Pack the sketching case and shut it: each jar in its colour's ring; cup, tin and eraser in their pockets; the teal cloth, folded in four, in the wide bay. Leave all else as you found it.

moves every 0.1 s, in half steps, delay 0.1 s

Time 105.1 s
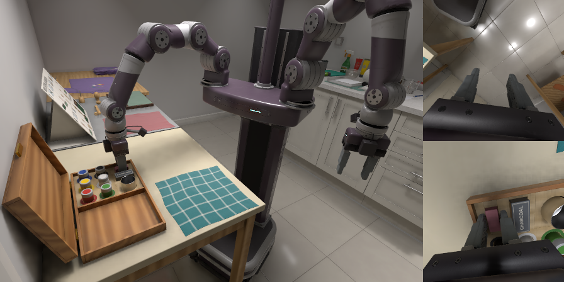C528 R424630427500600500553500415028e454517457 L607594384500600500594500467054e597475414

hold
R500500503500500500489
hold
R500500503500500500507
hold
hold
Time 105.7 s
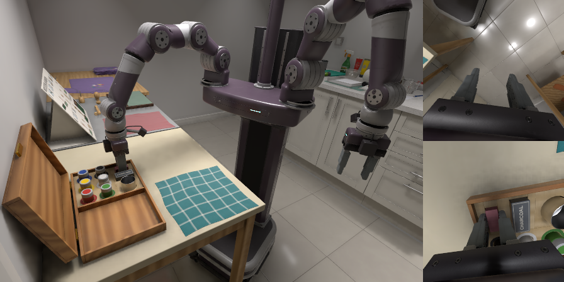C528 R424630427500600500553500415028e454517457 L607594384500600500594500467054e597475414

hold
hold
R501480502 L484504502500502500500
R501462502 L466510502500506500500
R511464501500498500500 L460510501500516500500
R521474501500492500500 L458510502500526500500
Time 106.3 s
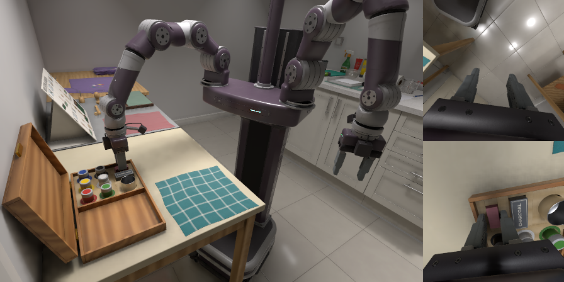C528 R424626427500600500553500415028e455514458 L604596384500600500594500465054e595475413

R531482501500484500500 L456512502498532501500
R540490499500474500503 L453512502498536501497
R547494498499468498500 L450512501500536503500
R553494499500464497500 L450514501500536503500
R556496499502462499500 L451514503500536500500
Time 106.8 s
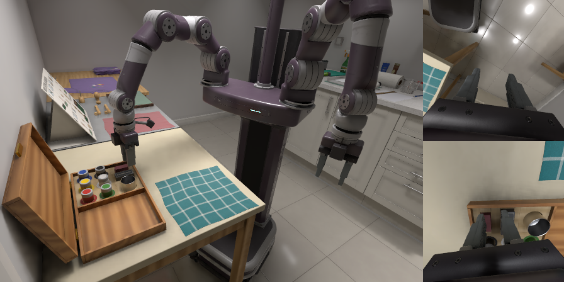C528 R433622426500600500568500426031e460507457 L591599384500600500579500439051e588477409

R553496499500464500500 L453514502500536500500
R553498499500464500500 L452512500500536503500
R554498498499462498504 L450512501500538503500
R556500499499462498500 L450514501498536501500
R554500500502464499500 L452514500498536501497
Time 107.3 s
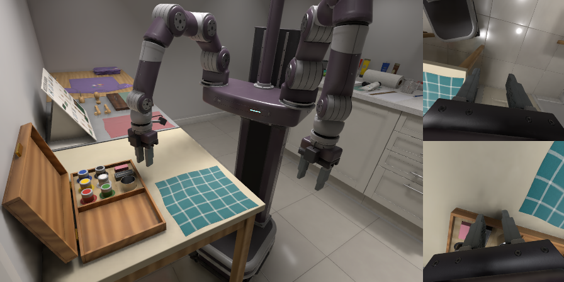C528 R448621425500600500589500455035e468503454 L577603384501600500553500415051e579480406

R553500499502464499500 L453514502500536503500
R556502499499464498504 L453514502501536502500
R554504498499464498500 L452512500500536500500
R553504499500462500500 L450512501498536501500
R553506499500462500500 L450514501500538503500
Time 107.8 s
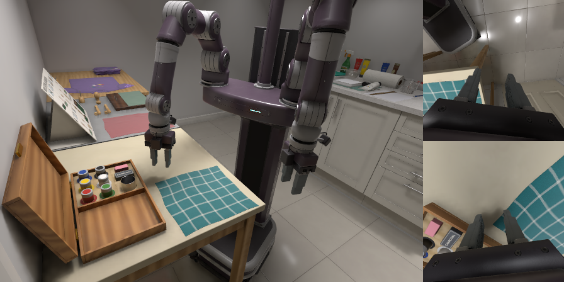C528 R463622425500600500599500489039e477501452 L564608383501600500522500402048e569484404

R553506499499464498503 L452514500500538503497
R553508499499464498500 L452514500500536503500
R554508500502464499500 L450514501500536500500
R553510499502464499500 L450514499500536500500
R550512499499464498500 L452516500500536503500
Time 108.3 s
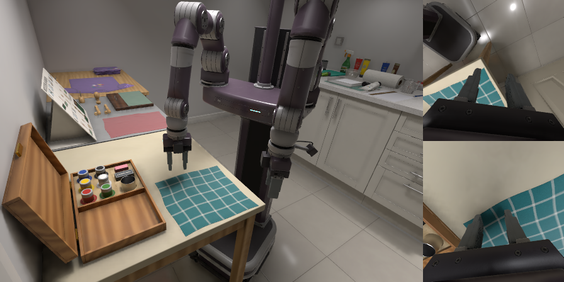C528 R477624424500600500597500524042e486502448 L550612383501600500486500401048e558488403

R546512499499468498500 L453516502500536503500
R538514500500474500500 L452514500498536501500
R526520500500486500500 L452514500500536500500
R516524500499496498500 L452516500501536502500
R508516501 L452516500500536503497
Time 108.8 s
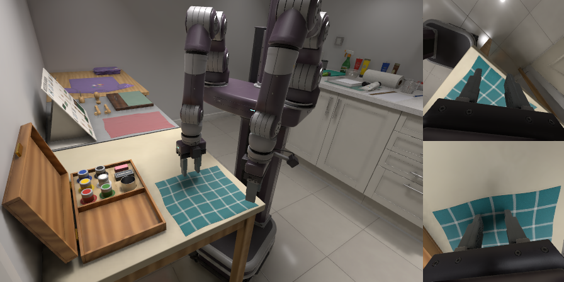C528 R488629423500600500587500549042e493505445 L536617383501600500453501411045e549494402

L453516502498536501500
L454518503500536500500
R500498503 L453518502501536502500
L453520499500536503500
L457520501498534501500
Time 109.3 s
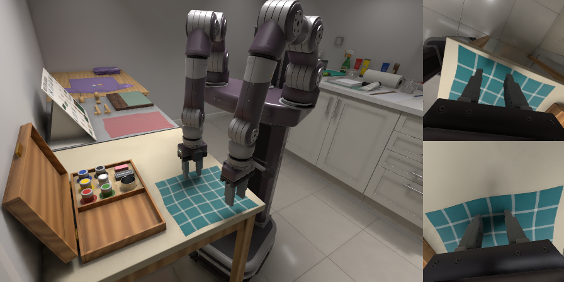C528 R489631423500600500587500549042e493507444 L523622382501600501426501433042e540501403

L463520501498526501500
L470520501498518501500
L480524501500510503500
L488526502
L494516502500500500500
